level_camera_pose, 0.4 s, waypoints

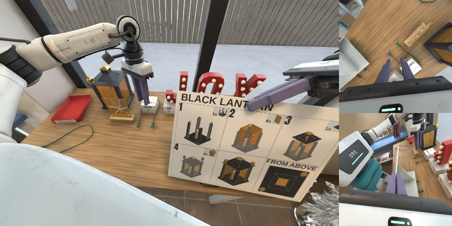R 209 200 207, -86 50 -13, 15 49 86, 3. L -117 340 383, 3 99 -10, -75 9 66, 34. Base. Head 21 48. Camera 488, 0 74 67, 100 0 0
R552550302414550487515549586003 L471585346503599490425509566034 B500500500 E500500

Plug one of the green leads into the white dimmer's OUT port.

R577549297413550504532549581000 L476597339499597477402504520034
